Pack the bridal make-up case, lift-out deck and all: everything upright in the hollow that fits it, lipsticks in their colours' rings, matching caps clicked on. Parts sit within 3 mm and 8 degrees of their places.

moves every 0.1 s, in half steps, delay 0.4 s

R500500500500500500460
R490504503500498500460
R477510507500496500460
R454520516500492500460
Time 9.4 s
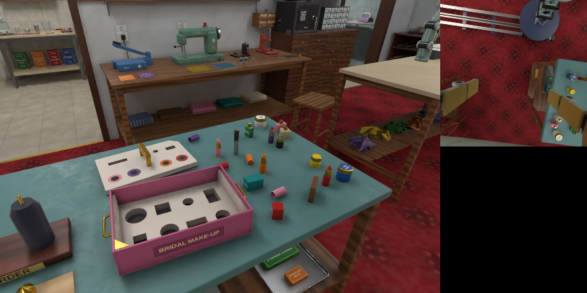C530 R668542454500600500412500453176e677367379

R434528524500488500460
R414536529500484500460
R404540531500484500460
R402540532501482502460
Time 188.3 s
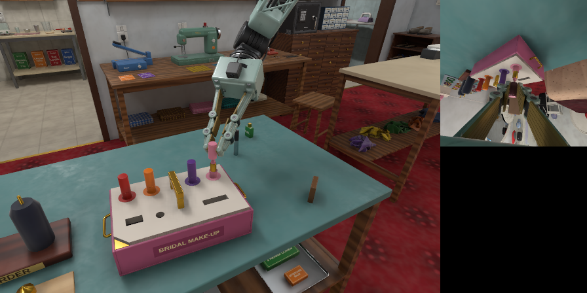C530 R498579386469559426592500461020e580439395

R502504499501500497500
R502508499
R500510500
R500512500
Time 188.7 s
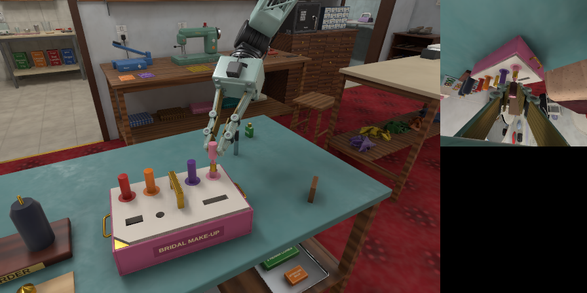C530 R498579386469560426592500461020e580439395

R500512500
R500510500
R501510502
R500512500
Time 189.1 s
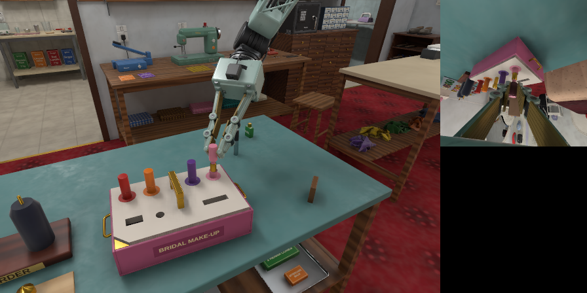C530 R499581386470560426592499462020e579440395

R500512500
R500512500
R500512500
R500512500
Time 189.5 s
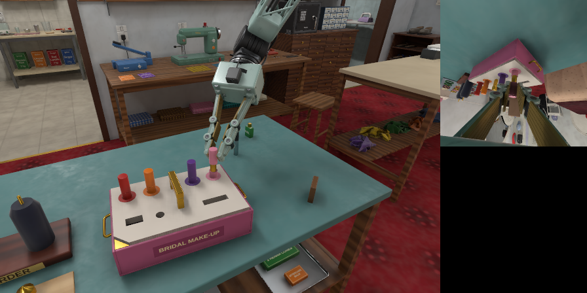C530 R499584386470561426592499462020e579442396

R500512500
R500512500
R500512500
R500510500
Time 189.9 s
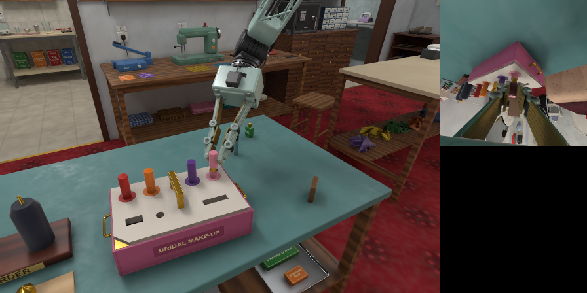C530 R499586386470561426592499462020e578444396

R500510500
R500514500
R500518500
R500500500502500499500
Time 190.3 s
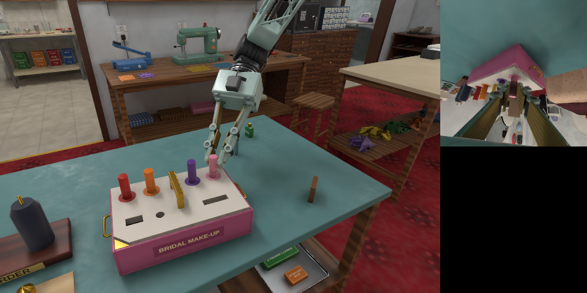C530 R499588386470560426592499462020e578446397

R499500498
hold
hold
hold
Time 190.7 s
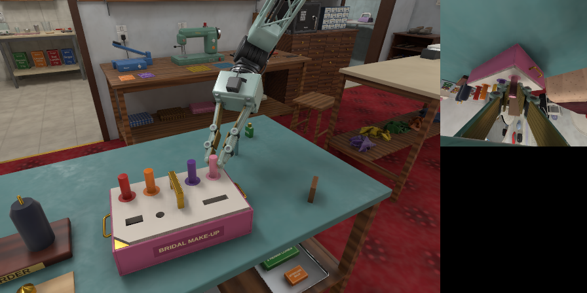C530 R499588387469560426592499461020e578446398

hold
R500502500500500500510
R500502500500500500509
hold
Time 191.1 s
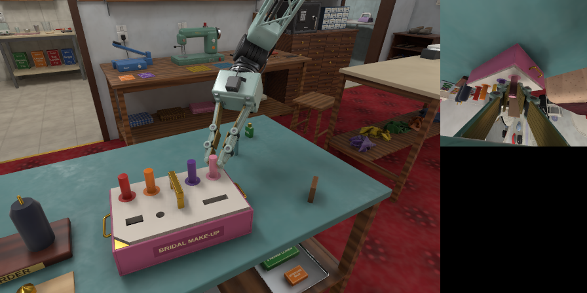C530 R499588386470560426592499462020e578446397

hold
hold
hold
hold
hold
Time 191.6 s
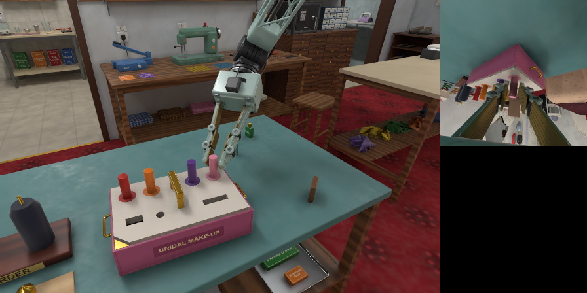C530 R498588386470560426592499462029e578446397

R500486500
R500468500
R502448499
R503438501502500499500
R509444500504500498500
R521458498507500496500
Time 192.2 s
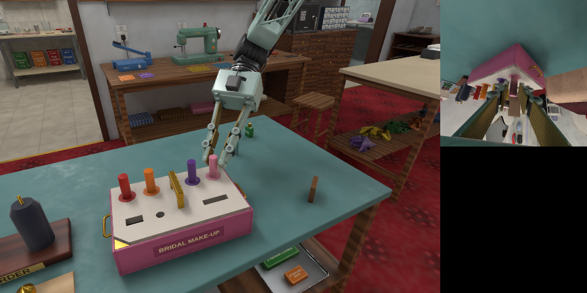C530 R499584386470560426592499461029e578443396

R546482498516500492500
R568498498526500490500
R581510498531500487500
R587518500534500483500
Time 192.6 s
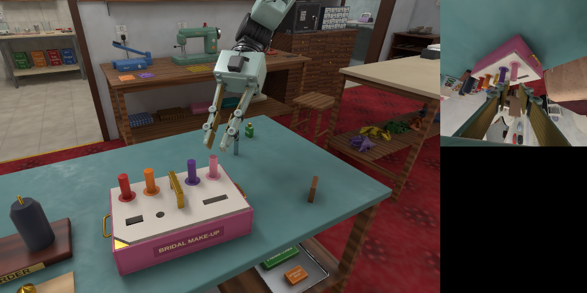C530 R502574386470564430592500460029e582431393

R589526499536498482500
R589528496537498480500
R589530496537498480500
R589532499537498480500
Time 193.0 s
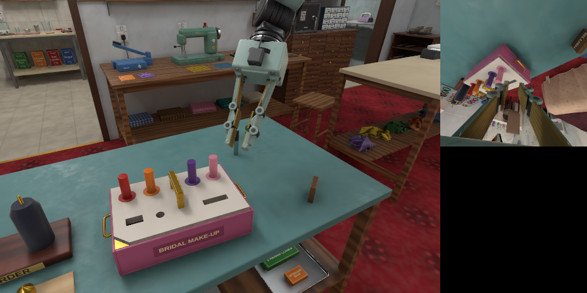C530 R520576386474580446591501458029e589414386

R589534499537500480500
R588536497537500480500
R587536495537500480500
R581538498534500479500
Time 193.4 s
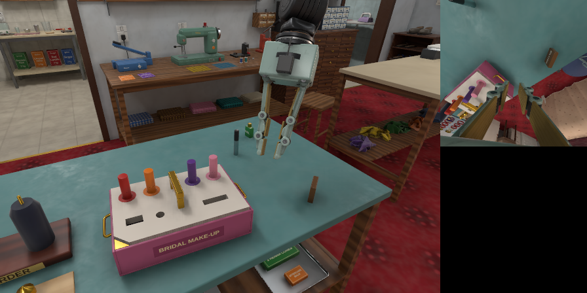C530 R539583385483593468591502458029e594401377

R564534498529498481500
R547532497522498485500
R531530496514500489500
R519526497510500493500
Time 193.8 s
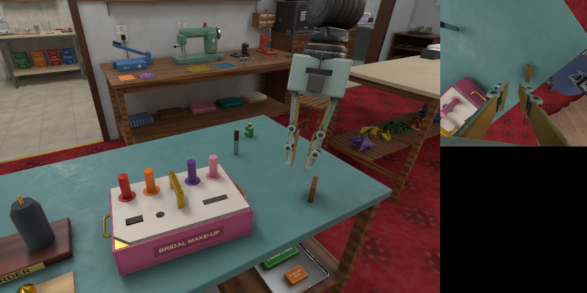C530 R557591385493599490590502457029e593396369

R508516498506500495500
R504506498
hold
hold
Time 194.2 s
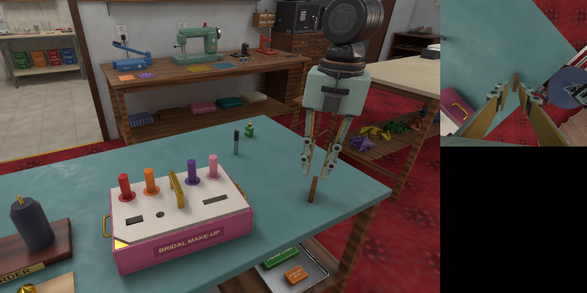C530 R563596385498600499591501458029e589397366

R500510500499500498497
R500522500
R501534502
R500538500
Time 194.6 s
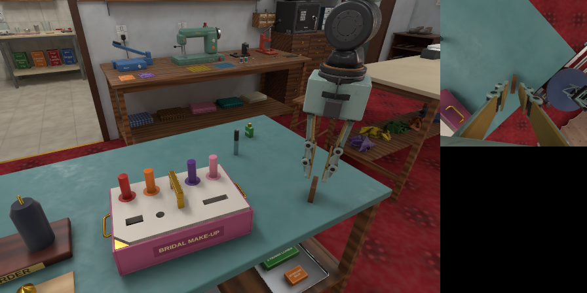C530 R563597384499600501591501458029e588398366

R500532500
R500522500
R500510500
hold
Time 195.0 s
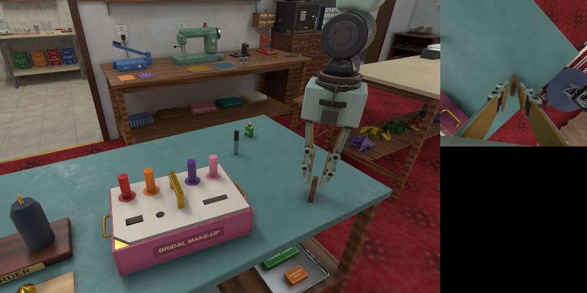C530 R563603385500600500591500458026e585404368

hold
hold
R500500500500498500482
hold
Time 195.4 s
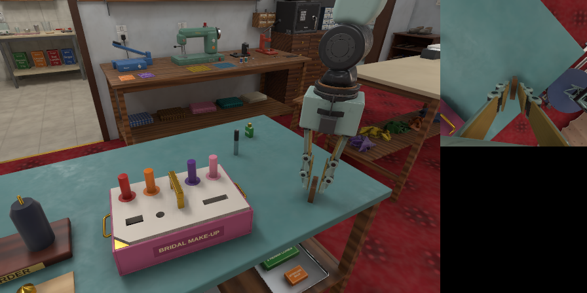C530 R563606384500600500591500458026e583406370

R500500500500500500500
hold
hold
hold
R500492500500500500494
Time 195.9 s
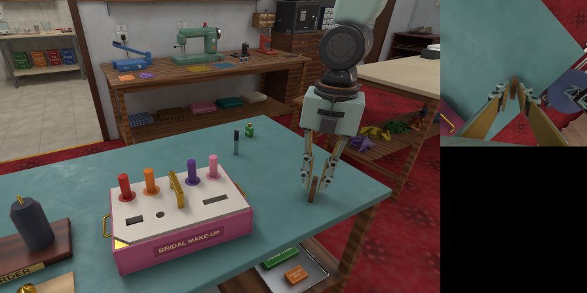C530 R563606384500600500591500458013e583406370

R500478500
R487460495500506500500
R464444486500514500500
R439440476499520498500
R421448470499524498500
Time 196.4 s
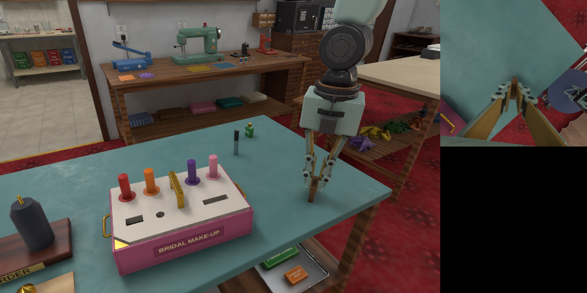C530 R563605385500600500591500458013e584404369

R407458465499528498500
R404464462498530501500
R404470462499532503500
R404474462499532503500
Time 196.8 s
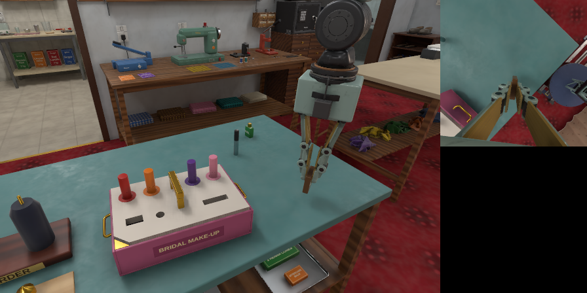C530 R552592380501600501584500446013e584396358

R401476462499532503500
R401478462499532503500
R401482462500532504500
R404488462500530504500
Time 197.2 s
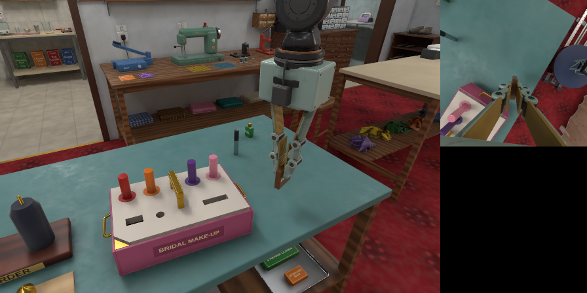C530 R531585372502600500568499427013e578396347

R417496467500526504500
R431508473499522503500
R451514482498516505500
R473520491498508505500
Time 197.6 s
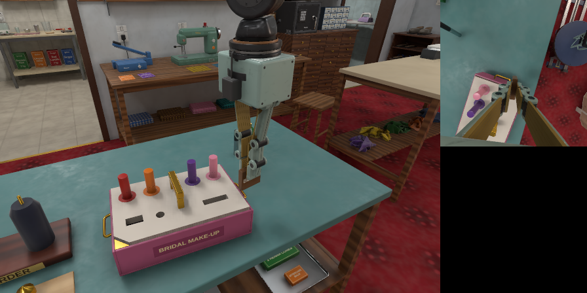C530 R512581365502600501551499414013e571400338

R492518497
R500508500499500503500
hold
hold
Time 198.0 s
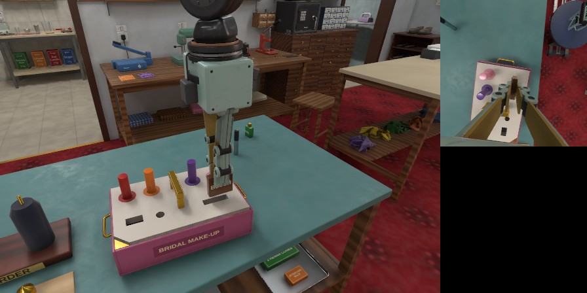C530 R498583359502600500538499407013e565405335

hold
R500502500
R498504501
R498508501502502499500
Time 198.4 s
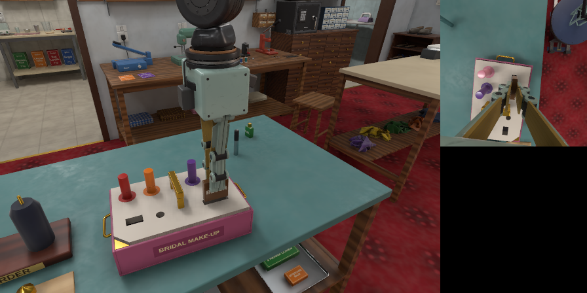C530 R498584359500600500538500407012e565406336

R500510500
R500512500
R500512500
R500512500
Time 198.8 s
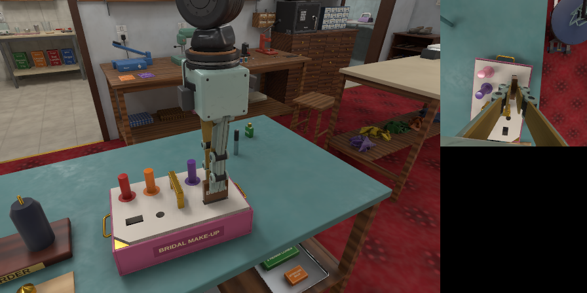C530 R498585360501600500537500407012e564406336

R500510500
R500510500
R500510500
R500508500
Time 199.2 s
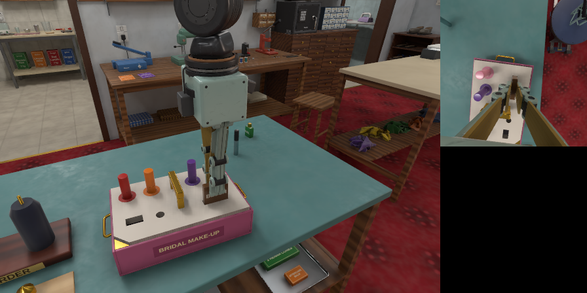C530 R498588360501600500537500407012e563408336

hold
hold
R500500500500500500510
hold
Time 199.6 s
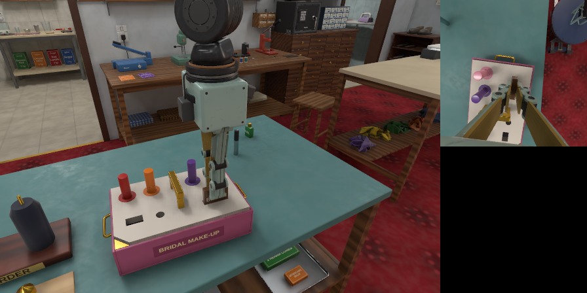C530 R498590360501600500537500407012e562410336

hold
hold
hold
hold
R500484500
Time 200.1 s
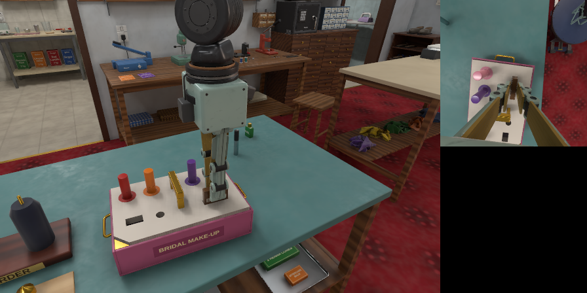C530 R498590360501600500537500407023e562410336

R501464502
R504442507
R505434520
R514444551499498498500
R522462581499496498500
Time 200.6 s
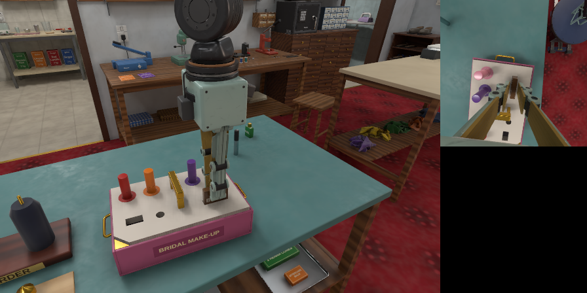C530 R498585360500600501537500407023e564407336

R525486601499496498500
R529500608500496500500
R529512610500496500500
R529516610500496500500
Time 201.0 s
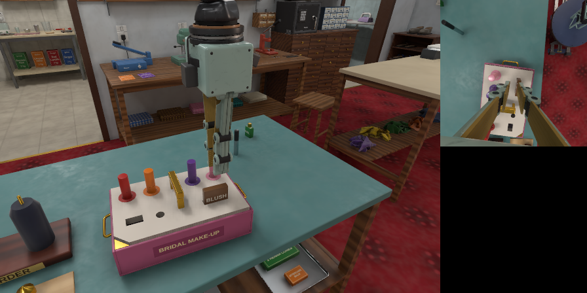C530 R502574373501600500539500408023e571400340

R528518607502496499500
R529520606504496500500
R528520607504496500500
R530520608503496501500
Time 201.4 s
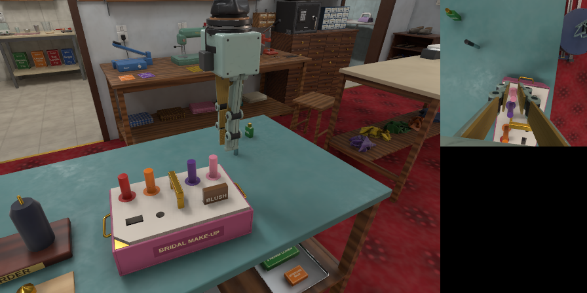C530 R507576393500600499541499409023e576404355

R529522608503496501500
R528520607503496501500
R528520607504496500500
R529522608504496500500
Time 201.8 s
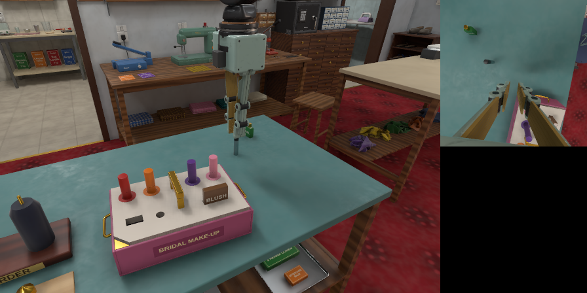C530 R514580416501600499544498410023e579410370

R529522606503496501500
R528522607504496503500
R529526604
R526526599504496500500
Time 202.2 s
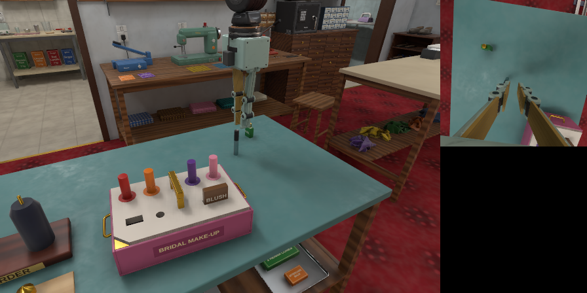C530 R520584440501600499547498412023e583419384

R522530585504496500500
R516530565
R511524541505498502500
R504520522
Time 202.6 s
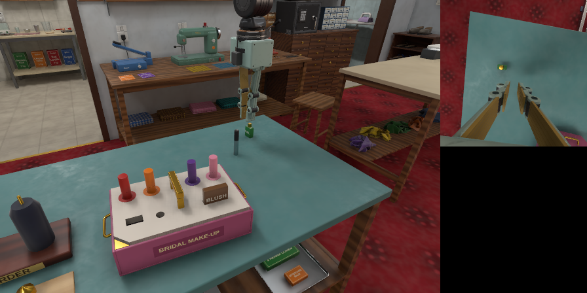C530 R526589462501600498550498413023e588430397

R502512508
hold
hold
hold
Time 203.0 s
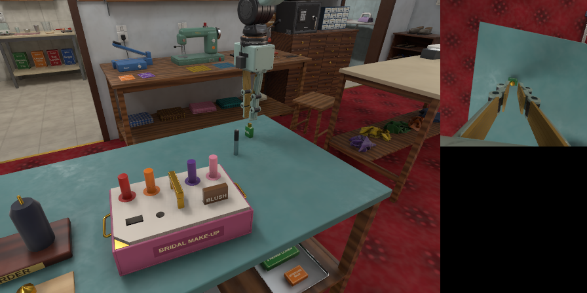C530 R529595472500600499551499414023e590437404

R499502498500500500522
R500506500500498500500
R500510500
R500516500
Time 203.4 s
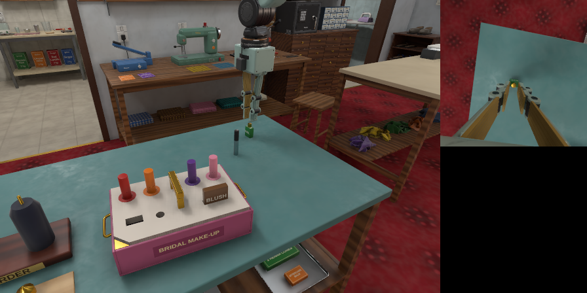C530 R529596473500600500551500414023e590437403

R499528498
R500538500
R500540500
R500536500
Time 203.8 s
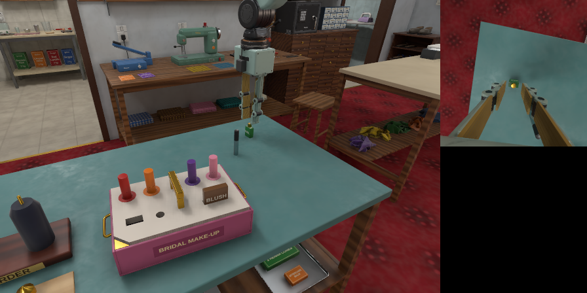C530 R529598472500600500552500415045e589438404

R500528500
R500518500
R500506500
hold
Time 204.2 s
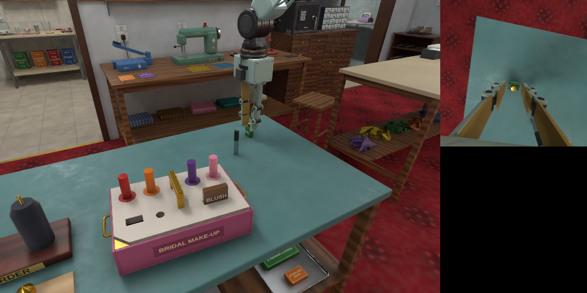C530 R529606472500600500552500415045e588444405

hold
hold
R500500500500500500479
hold
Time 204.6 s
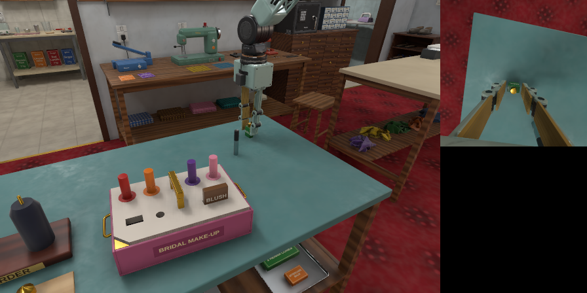C530 R529608472500600500552500415045e587445406

hold
hold
hold
hold
R500498500500500500491
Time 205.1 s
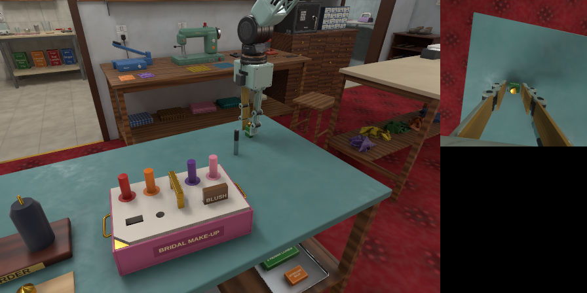C530 R529608472500600500552500415031e587445406

R500484500
R499466498
R496440491500504500500
R489422481499508498500
R478416460499514498500
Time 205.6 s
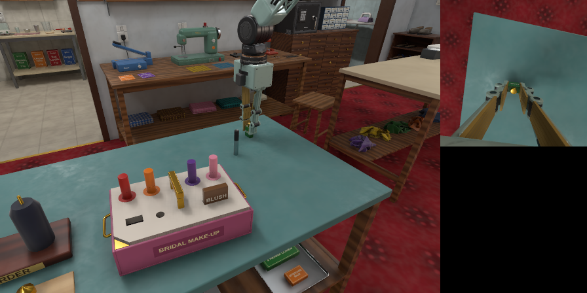C530 R529606472500600500552500415030e587445406

R467422441499522498500
R457438425499528498500
R453450418496532497500
R451466413496532497500
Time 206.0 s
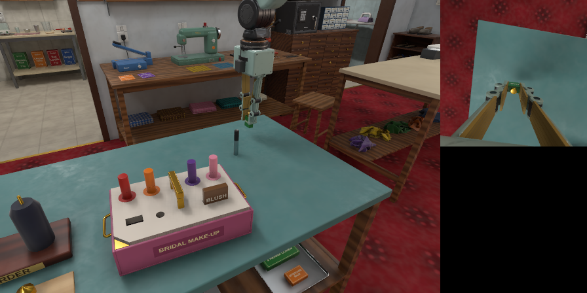C530 R527592468499600501547501412030e589433400

R450474407497534499500
R447480406498536501500
R447482406497536499500
R448486407496534500500
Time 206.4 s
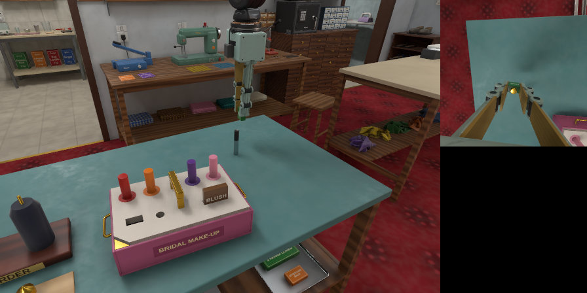C530 R516580448500600501522501402030e584422387

R447486406496534500500
R448486407498536501500
R448486407498536501500
R448486407498536501500
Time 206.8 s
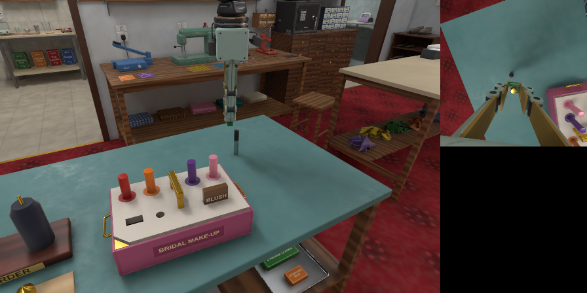C530 R504576428501600501495501400030e578417375

R450486407498534501500
R449486405498534501500
R447484406496536502500
R448484407496536502500
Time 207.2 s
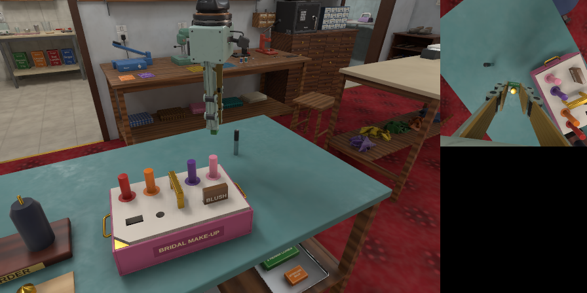C530 R493573408500600501467501405030e571414362

R448486407497536499500
R447486406498534501500
R447488406498534501500
R448490407498536501500
